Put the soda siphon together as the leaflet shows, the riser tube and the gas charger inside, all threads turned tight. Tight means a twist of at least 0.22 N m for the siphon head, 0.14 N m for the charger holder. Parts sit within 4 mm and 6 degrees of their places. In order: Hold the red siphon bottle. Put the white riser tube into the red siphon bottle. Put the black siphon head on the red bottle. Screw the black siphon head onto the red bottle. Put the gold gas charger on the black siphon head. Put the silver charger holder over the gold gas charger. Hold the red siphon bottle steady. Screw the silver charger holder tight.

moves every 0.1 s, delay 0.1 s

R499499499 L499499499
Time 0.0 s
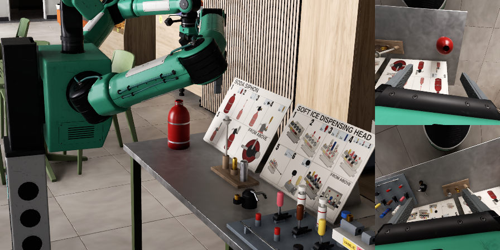C517 R520603713500600500468500595110e510564622 L502603829500600499467500594110e422561874

B497503504
B490511514
R497499501 L497499501 B479521527
B469531538
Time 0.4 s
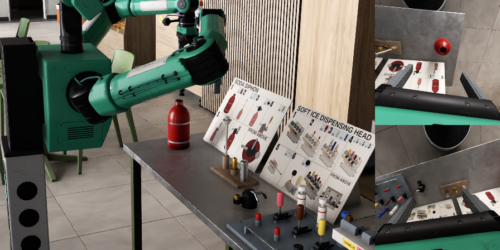C517 R519604716500600500466500594110e510564625 L500603831499600500466500594110e418561876

B462538548
B458541554
B456542555
B458540552
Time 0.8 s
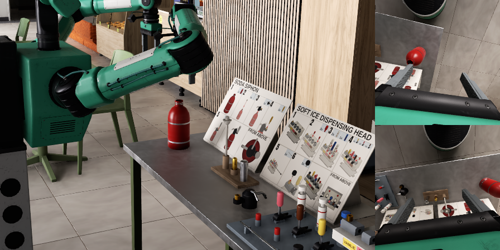C517 R498603742501600500454500589110e503563650 L464603854500600499453501589110e378561886

B463535546
B471528537
B482519525
B492509511
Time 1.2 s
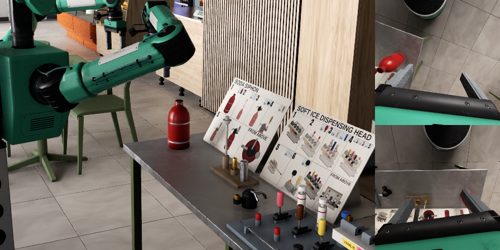C517 R473603766501600500442501581110e492564673 L423603871500600499441501581110e337561891

hold
hold
hold
hold
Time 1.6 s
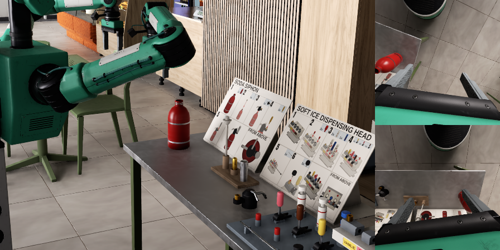C517 R474604767500600500441500581110e490564677 L422603872499600499441500580110e332561891

hold
hold
hold
hold
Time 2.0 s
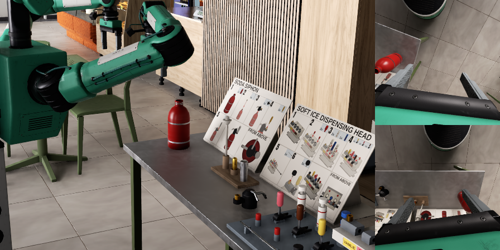C517 R472603767500600500441500581110e490564677 L421603872500600499441501580110e331561891

hold
hold
R516500500500500500493 L511501488502500498500
R534502500500500500479 L524504475504500495500
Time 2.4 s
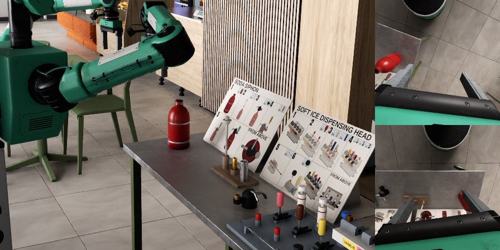C517 R473603767500600500441500581110e490564677 L421603872500600499441500580110e331561891

R549505500 L535509466507500490500e526491493
R554508500500500500486 L539514463510500486500e526490492
R555510501 L538517463512500484500e529491491
R554513501500500499486 L537520464512500483500e532492490
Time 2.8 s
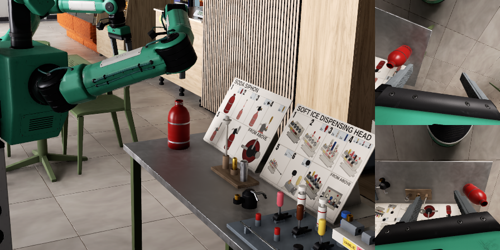C517 R491605767499600500441500581075e492568676 L434607860512599509440500580110e341558889

R553516501 L536524466512499482500e535493488
R552520501500500499490 L535527467513500482500
R551524501 L534529468513500483500
R549528502e506512512 L533530469513500483500
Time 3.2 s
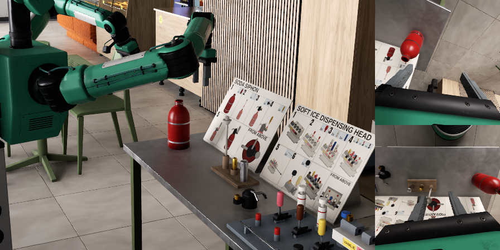C517 R516614768499600500441500581051e494573678 L452619844538588529439500580110e355554883

R545532502e506512514 L531533471513500482500
R539536501e506515513 L529535472513500482500
R529536501 L527537475512500483500
R520533501 L526539477513500483500e557526472
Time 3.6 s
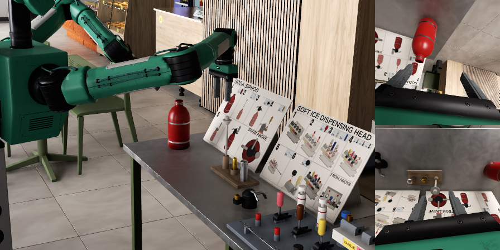C517 R535628768499600500441500581051e497579682 L465633832557569545439500579110e376556874

R509520501 L524542480513500483500e557533468
R502506501 L521543482513500482500e554540467
L517545486513499483500e548546469
L514546490512500484500e542550468
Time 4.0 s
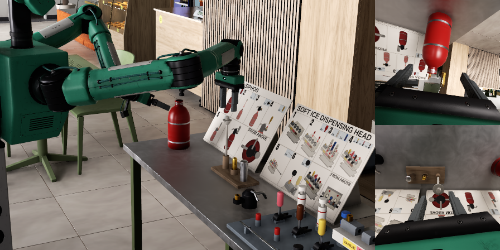C517 R539635768499600500441500581051e498583684 L476651824571544555438500579110e399568861

L511544494509500488500e529551480
L507537496506500492500e516552493
L502522499503500496500e506536500
L499507500
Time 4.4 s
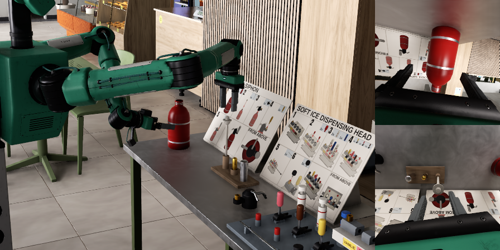C517 R539635768500600500441500581051e498583684 L480668821575527560438500578110e412589852

L498499501
hold
hold
hold
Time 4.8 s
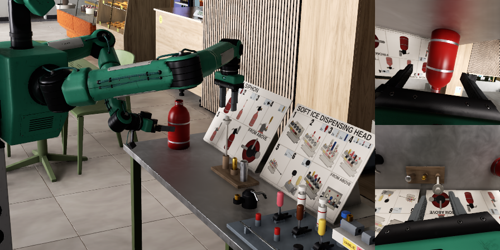C517 R539635768500600500441500581051e498583684 L480669822576526560438500578110e412593852

R497498501
L498498501
hold
hold
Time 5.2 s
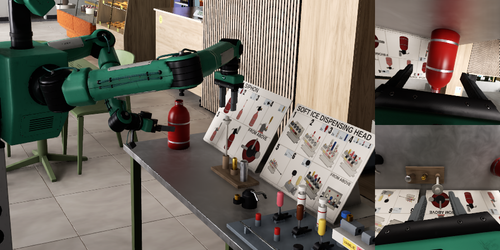C517 R539635768500600500441500581051e498583684 L480669822576526560438500578110e412593853

hold
R498504500500500500481 L505501509e495509509
R497510500 L512502518e491515516
R497515500 L518504525e488517520
R498516500 L521504526e488519518
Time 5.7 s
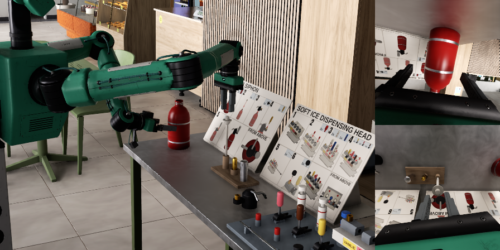C517 R538637768500600500441500581032e498584684 L483669825576526560438500578110e410595856

R498515499 L522504524
R498511500 L522502521
R498505500 L520501517
L515502513
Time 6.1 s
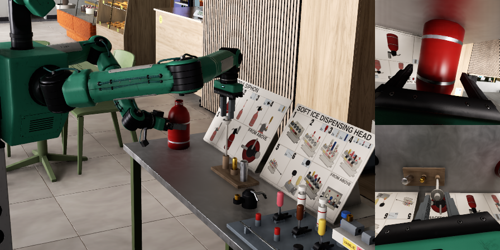C517 R538644768500600500441500581032e498587684 L493671836576526560438500578110e407601862

L508500508e501502499
L502499503e501499499
Le503500499
R498499500500500499468 L498500500500500500460
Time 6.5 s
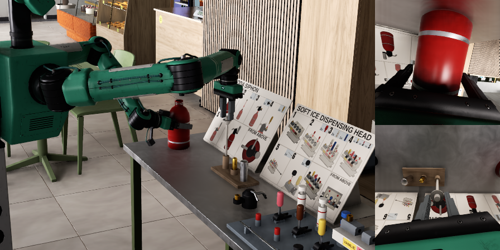C517 R538644768500600500441500581032e498586684 L497672839576526560438500578110e407601862

R499499500 L499500500500500500460
L499499500500500500460
R499498500 L498499500500500500490
L498499500500500500490
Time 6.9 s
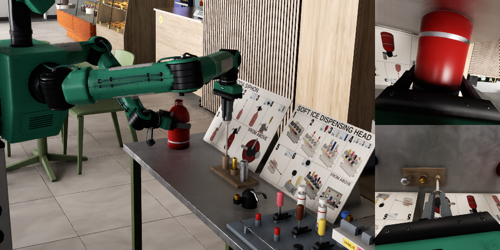C517 R538644768500600500441500581013e498586683 L497672839576526560438500578089e407601862

L498499501500500500490
hold
hold
R498499500500500500500
hold
hold
R499498501
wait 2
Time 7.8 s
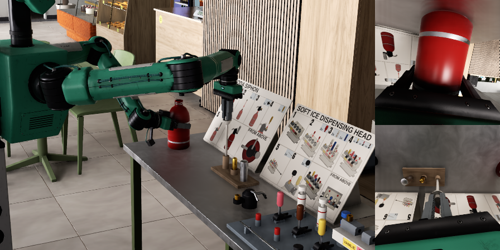C517 R538644768500600500441500581013e499586683 L497672839576526560438500579089e407601862

hold
R498481500
R498462500
R498448501
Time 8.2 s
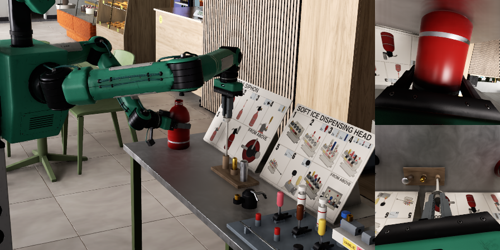C517 R538639768500600500441500581013e498585683 L497672839576526560438500579089e407601862

R497444503
R493444510e496476515
R487447518
R481452527
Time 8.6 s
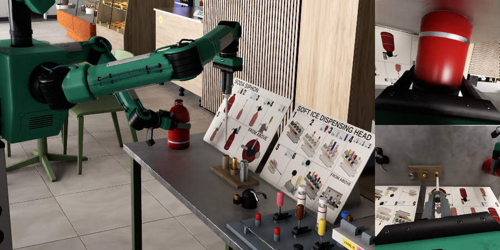C517 R537617771500600500441500581013e497576686 L497672839576526560438500579089e407601862

R476459534
R473466539
R471472543
R469477545e491484541
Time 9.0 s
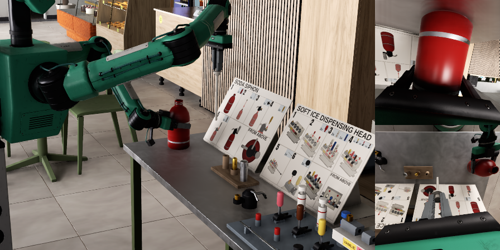C517 R528602783500600500441500581013e495568698 L497672839576526560438500579089e407601862

R468481546
R468484547
R467487547 L499499500
R467490548
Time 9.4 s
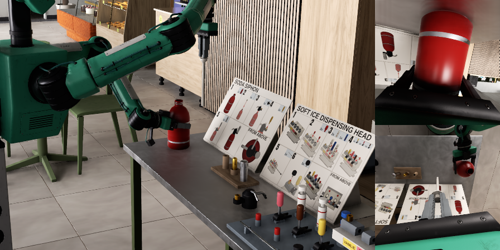C517 R516594802500600500441500581013e491562715 L497672839576526560438500579089e407601862

R467493548
R467496548e480496547
R467498547
R470500542
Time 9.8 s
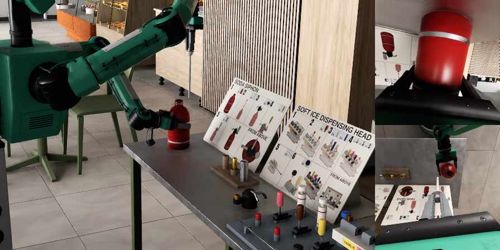C517 R502591825500600499441500581013e485559734 L497672839576526560438500578089e407601862

R476502534
R486501519
R494500506
hold
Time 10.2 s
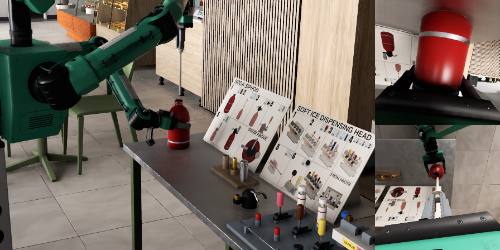C517 R494592838500600499441500581013e478559748 L497672839576526560438500579089e407601862

hold
hold
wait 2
R499499498
hold
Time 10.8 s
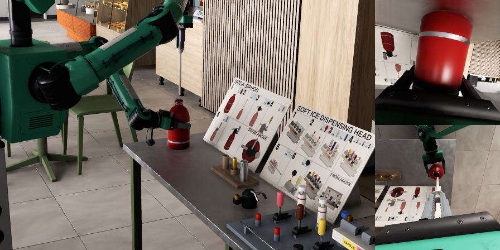C517 R494592837500600500441500581013e478559748 L497672839576526560438500578089e407601862

hold
hold
R495504495
R493511490
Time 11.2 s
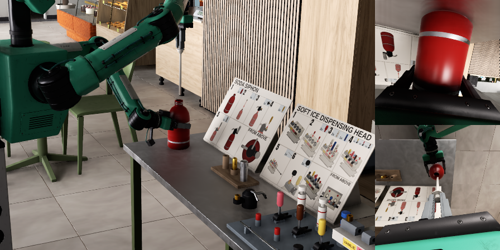C517 R494592837500600500441500581013e478559748 L497672839576526560438500578089e407601862

R495524491
R498537496
R499548500
R499553500e511523497
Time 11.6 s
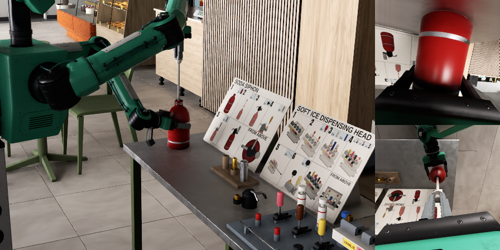C517 R492602834500600500441500581013e482563743 L497672839576526560438500578089e407601862

R498555500e510524498
R499554499e509525500
R499552499
R499546500
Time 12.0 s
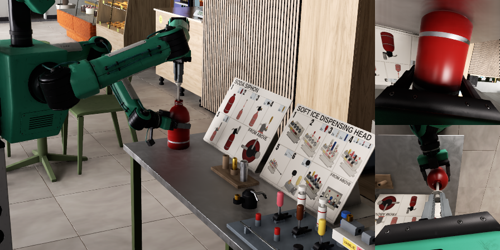C517 R493628835500600500441500581013e487573742 L497672839576526560438500578089e407601862

R499534500
R499521500
R498513499
R498511499
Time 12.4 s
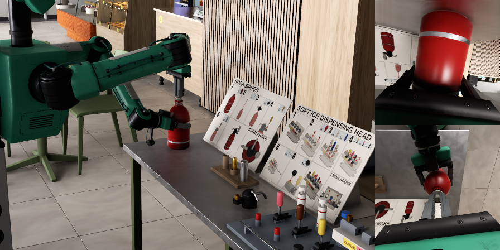C517 R493641835500600500441500581013e489580742 L497672839576526560438500578089e407601862

hold
R499502500
hold
hold
R499499499500500500518
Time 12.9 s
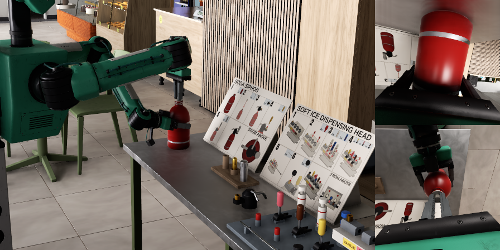C517 R493644835500600500441500581013e490582742 L497672839576526560438500578089e407601862

hold
hold
hold
R499490500
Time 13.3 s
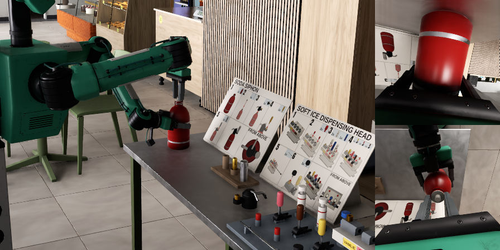C517 R493644835500600500441500581031e490582742 L497672839576526560438500578089e407601862

R499474500
R503467490
R511475471500501500500
R518487456501504500505e515492459
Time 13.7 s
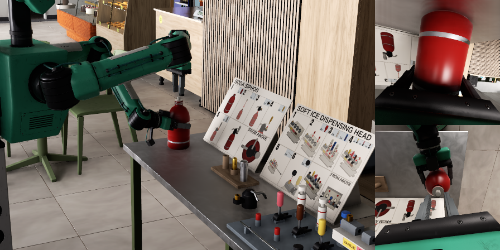C517 R493637834500600500441500581031e489578740 L497672839576526560438500578089e407601862

R521496449500506500500e515495453
R522501448500508500505e513498453
R521504448500509500500e512505453
R521505449500510500505e509505453
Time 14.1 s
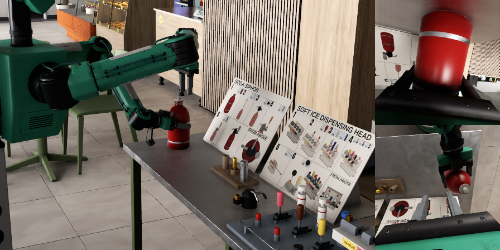C517 R501633816500600500446500584041e495575720 L497672839576526560438499578089e407601862

R521506449499511500500
R521506449499511500505
R521508449499510501500
R521508449500510501506
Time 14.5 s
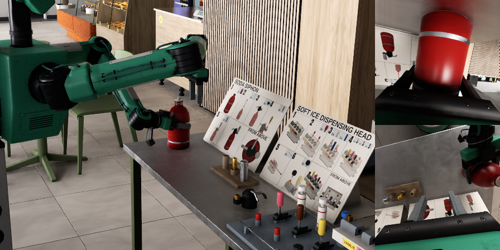C517 R511636792501600501461500592051e498577699 L497672839576526560438500578089e407601862

R521509449500511500500e498508458
R520510450499511499505e496508460
R520510450499511500500e494508461
R521511450500511500505e493510463
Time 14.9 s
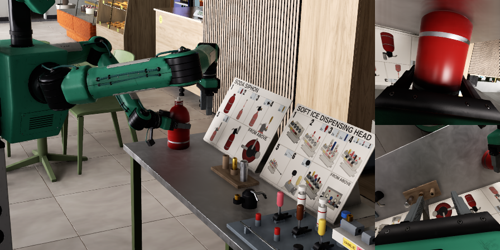C517 R519640773500600501474499597062e497581679 L497672839576526560438499578089e407601862

R521511450500510500500e491510463
R520512450499510500505
R520513451499511500500
R520514451500511500503
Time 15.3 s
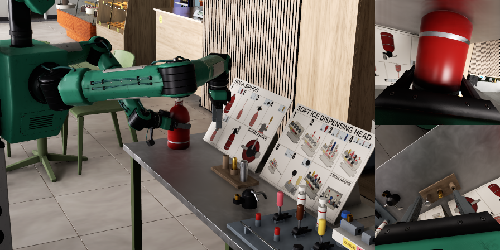C517 R529646749500600500491500600072e493585663 L497672839576526560438499578089e407601862

R521515451500511499500
R521516451500510499500
R520517452499510500500e488509477
R520518453499511500500e490507482
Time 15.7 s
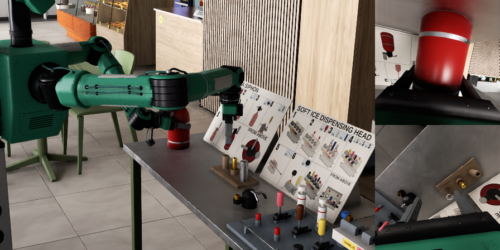C517 R538653728500600501507499600075e487591649 L497672839576526560438499578089e407601862

R519520453500511500500e490508483
R518524454500510500500
R518526455500509499500
R516527461499507499500
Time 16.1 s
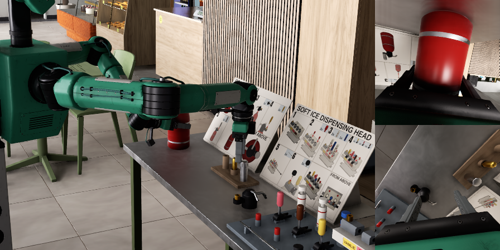C517 R547662708499600501522499597075e482595641 L497672839576526560438499578089e407601862

R513528469499504499500
R508521481500502499500
R502510491
R499500498
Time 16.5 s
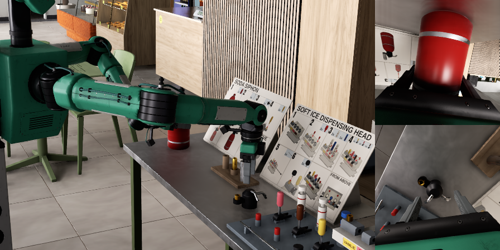C517 R553674694500600500529500596075e480598638 L497672839576526560438499578089e407601862

hold
hold
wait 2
R499498501
R499498502
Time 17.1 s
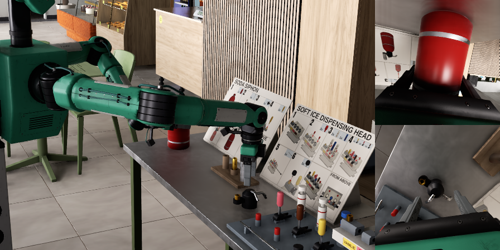C517 R553674694501600500530499596075e480599638 L497672839576526560438499578089e407601862

hold
hold
hold
R499509496500499500493
R499520493500498500500
